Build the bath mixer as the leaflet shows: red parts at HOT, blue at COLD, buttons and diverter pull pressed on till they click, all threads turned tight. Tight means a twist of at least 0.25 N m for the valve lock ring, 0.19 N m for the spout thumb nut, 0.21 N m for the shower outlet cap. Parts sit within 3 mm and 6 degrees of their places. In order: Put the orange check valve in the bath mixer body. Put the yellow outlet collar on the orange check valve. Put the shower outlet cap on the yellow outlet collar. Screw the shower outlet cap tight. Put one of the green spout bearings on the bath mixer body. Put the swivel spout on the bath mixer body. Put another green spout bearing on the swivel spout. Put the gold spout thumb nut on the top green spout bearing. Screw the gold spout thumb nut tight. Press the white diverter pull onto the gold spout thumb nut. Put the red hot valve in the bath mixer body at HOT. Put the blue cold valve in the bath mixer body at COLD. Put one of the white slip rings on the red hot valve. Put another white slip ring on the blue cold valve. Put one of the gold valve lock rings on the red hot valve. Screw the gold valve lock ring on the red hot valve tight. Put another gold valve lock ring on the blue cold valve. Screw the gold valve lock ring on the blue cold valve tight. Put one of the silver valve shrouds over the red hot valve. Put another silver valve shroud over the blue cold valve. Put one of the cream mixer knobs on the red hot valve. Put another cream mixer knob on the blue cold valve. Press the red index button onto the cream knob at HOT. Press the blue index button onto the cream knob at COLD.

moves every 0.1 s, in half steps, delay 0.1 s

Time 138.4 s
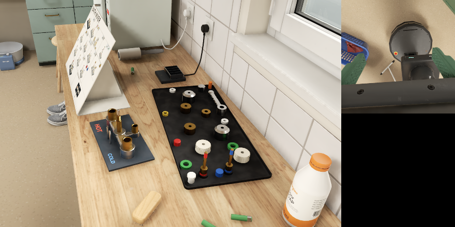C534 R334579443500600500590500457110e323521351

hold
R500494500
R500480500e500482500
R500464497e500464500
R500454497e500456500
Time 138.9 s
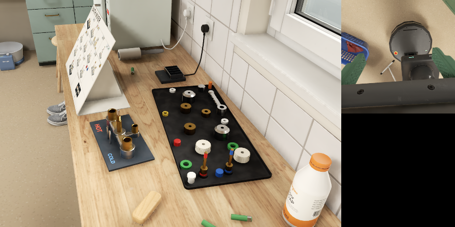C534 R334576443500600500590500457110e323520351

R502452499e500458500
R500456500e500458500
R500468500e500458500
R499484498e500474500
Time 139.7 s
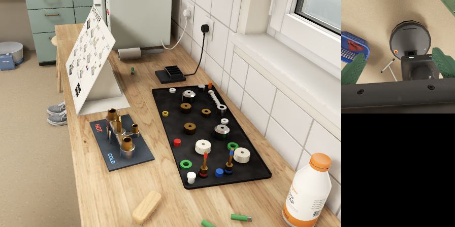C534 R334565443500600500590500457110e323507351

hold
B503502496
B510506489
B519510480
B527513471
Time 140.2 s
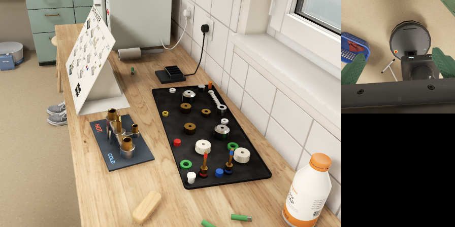C534 R335565444500600500589500455110e323507353

B534517463
B540520456
B546523450
B551526444
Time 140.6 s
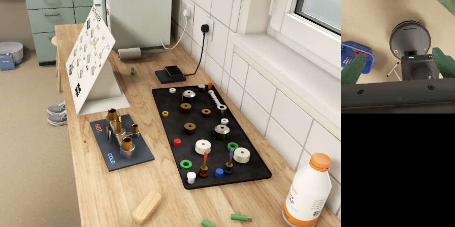C534 R349565460500600500583500444110e326507374

B556527440
B560528436
B562529433
B563530432
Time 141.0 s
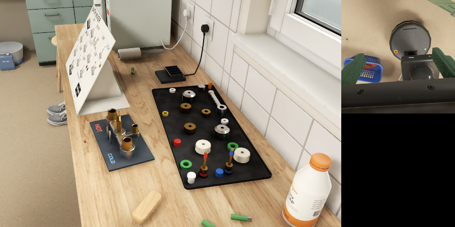C534 R369565477500600500573500432110e332507393

B563530432
B562530433
B559529435
B556527439
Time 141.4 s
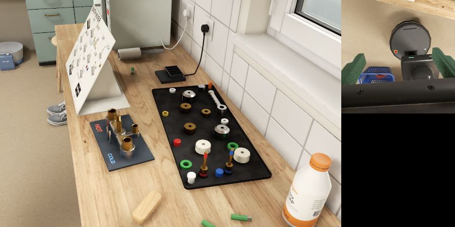C534 R403565495500600500555500417110e348507425

B553525443
R499498496 B548523448
B541521455
B534518462
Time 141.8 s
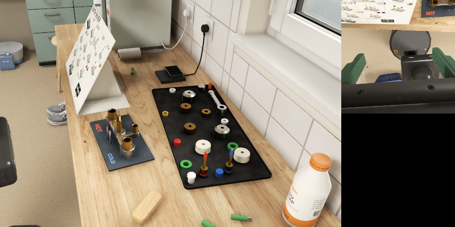C534 R426565503500600500542500409110e360507438

B528514470
B520510478
B512507486
hold
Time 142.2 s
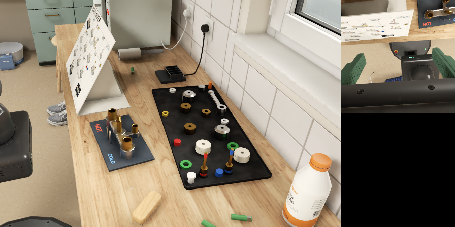C534 R442565506500600500533500406110e369507448

hold
hold
hold
hold
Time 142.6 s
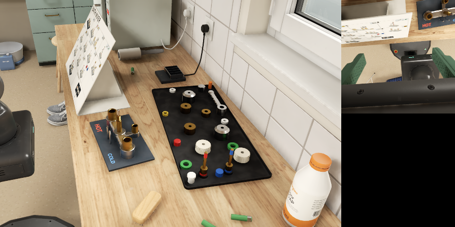C534 R443565505500600500532500405110e370507449

hold
hold
R502516500
R506536501
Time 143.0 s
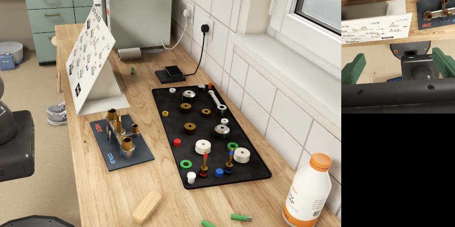C534 R443565505500600500532500405110e370507449

R519556505
R535566512500500500460
R552572519500498498460
R565572523501498496460
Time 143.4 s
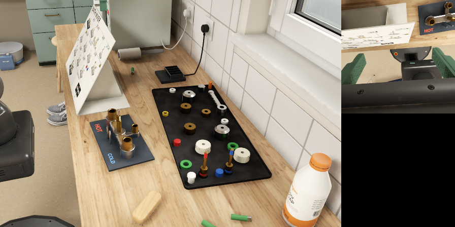C534 R449578508500600500533500405110e374507452

R575568526503498494500
R581560527503498492460
R583556528504498490460
R584554530504498490460
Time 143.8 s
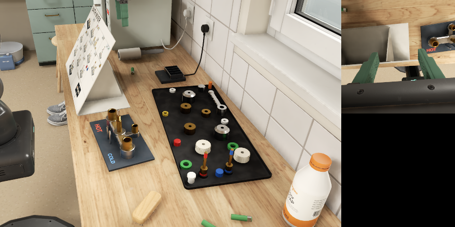C534 R467594514504600502535500406043e389511466

R585554528504498490500
R585554528504498490500
R582554530504498490500
R582554530504498488500
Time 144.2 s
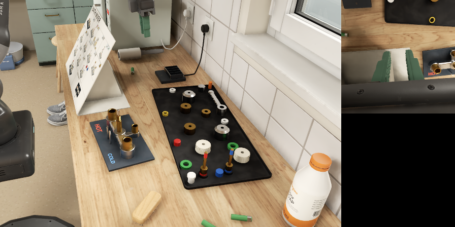C534 R484605520509600503536500407024e400515474

R582554530504498488500
R585552528504498490500
R585552528504498490500
R582554530506498491500
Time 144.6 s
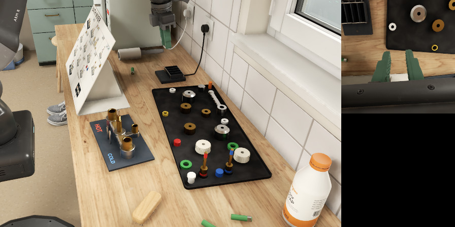C534 R502618527515599506537500407024e414524483

R582552530506498491500
R585552528504498490500
R584552530504498488500
R582552530504498490500
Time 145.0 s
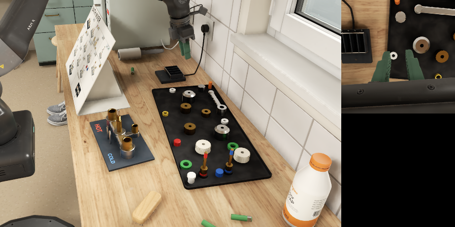C534 R520630533521597509538500408024e428537491

R582552530504498490500
R583554528504498490500
R573550526503498494500
R559544522
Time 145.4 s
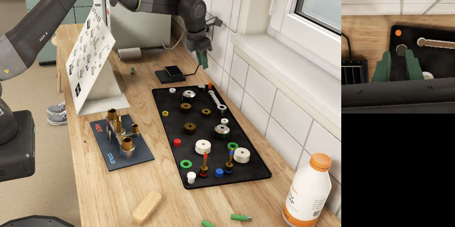C534 R538642540526596511540499408024e441553497

R538538514
R519530505
R506514501
R500504498
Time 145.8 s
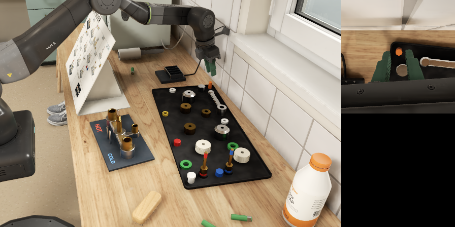C534 R546651543527596511540500408024e448567501

hold
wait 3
R498496498
R496494497
hold
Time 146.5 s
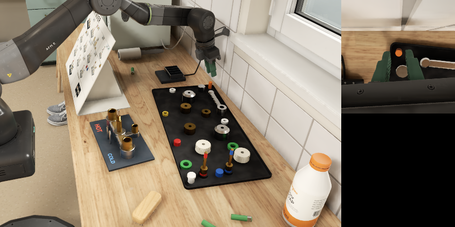C534 R546651543527596511540500408024e448567501

hold
hold
R500516498
R500534498
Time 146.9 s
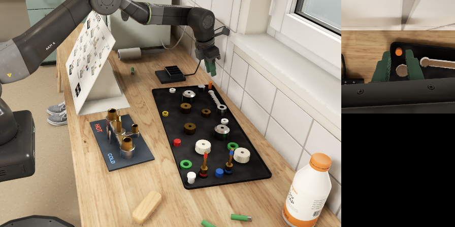C534 R546651543527596511540500408024e449567501

R500542498
R498538498
R498528498
R498516498
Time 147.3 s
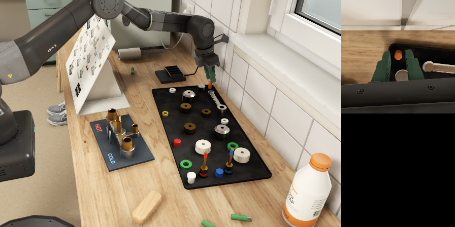C534 R546659543527596511540500408024e450570502

R498508498
hold
R498498498
R498498498502498500476
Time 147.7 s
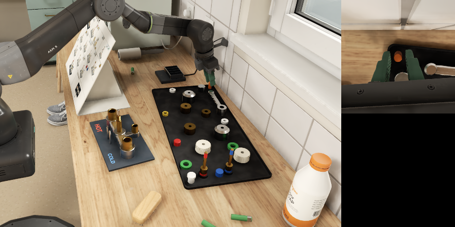C534 R546661543527596511540500408024e450572502

hold
R498498498500500500500
hold
hold
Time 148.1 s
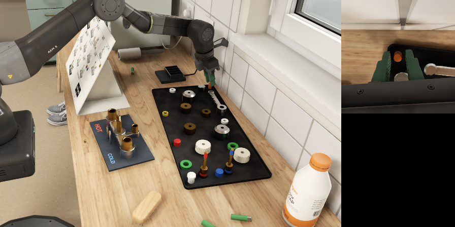C534 R546661543527596512541500409016e450572502

hold
hold
hold
R498480498
R495460495
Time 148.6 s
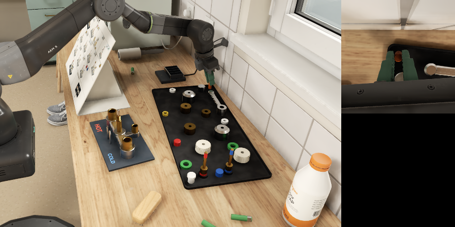C534 R546661543527596512541500409012e450572502

R485440481
R473434467
R456440446
R443454430
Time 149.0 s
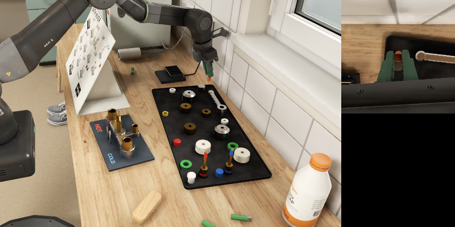C534 R542649538527595512541500409012e447562498

R434468420
R431482416
R431492416
R431496416
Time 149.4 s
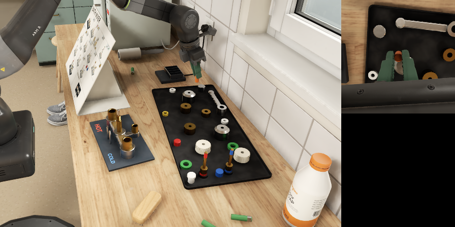C534 R528643520527595512541500409012e437543488

R431496416
R431496416
R431496416
R431498416
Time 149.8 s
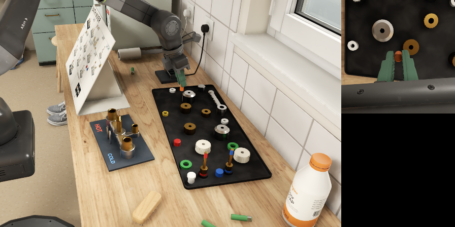C534 R513643502527595512541500409012e428530478

R430498418
R430496418
R431496416
R431496416
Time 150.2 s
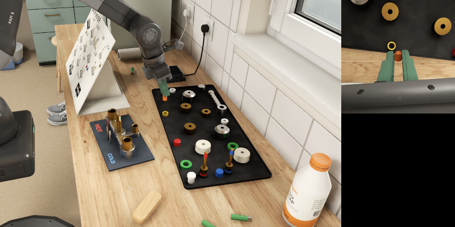C534 R498642484527595512541500409012e418522468

R430498418
R430498420
R437500427
R448504437
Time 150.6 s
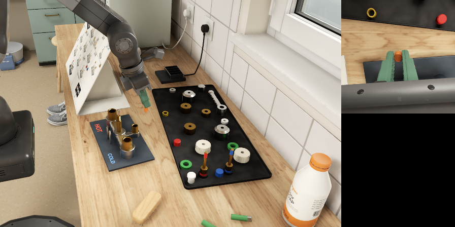C534 R483642466527595512541500409012e409516459

R465514456
R480520476
R489516490
hold
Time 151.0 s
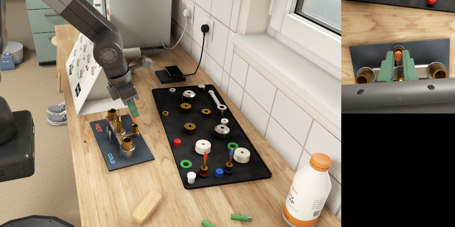C534 R477645458527596512541500409013e406514455

hold
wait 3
R500500502
hold
hold
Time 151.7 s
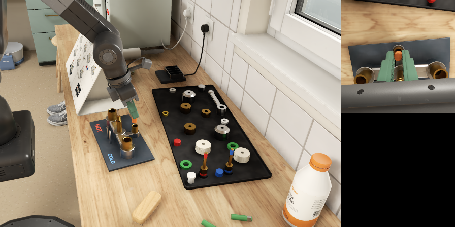C534 R477646458527596512541500409013e407514455

hold
R498506502
R500512502
R500516502
R500516500
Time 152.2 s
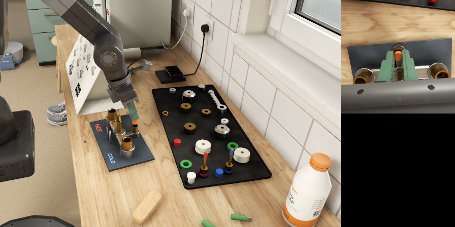C534 R477648458527596512541500409013e408515456

R498516500
R498518500
R498522500
R498522500
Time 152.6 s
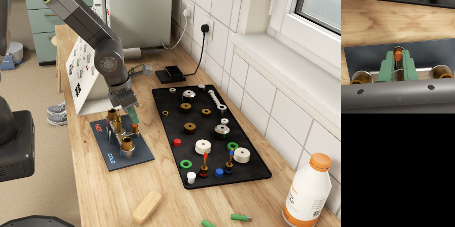C534 R477652458527596512541500409013e411517457

R498518500
R500512500
R500506500
hold
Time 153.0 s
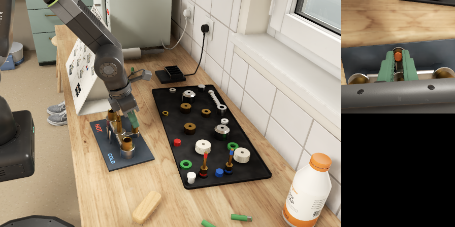C534 R477655458527596512541500409013e415518457

hold
R500504500500500500511
hold
hold
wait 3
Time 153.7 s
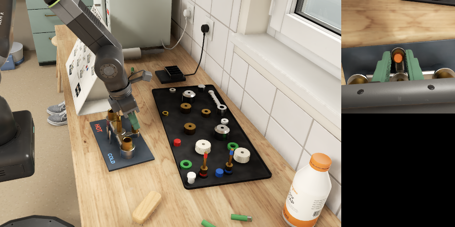C534 R477656458527596512541500409024e416519457

R498488502
R500472502
R510460516500504500500
R526458539500508500500
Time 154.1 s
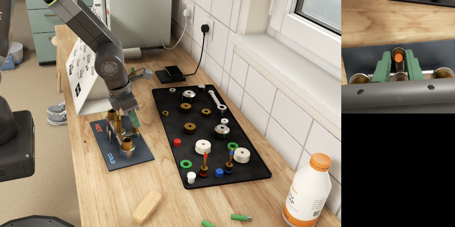C534 R477653459527596512541500409024e413517457

R543470562497510508507
R554490578492514521500
R559506585489516533500
R561512587488516538500
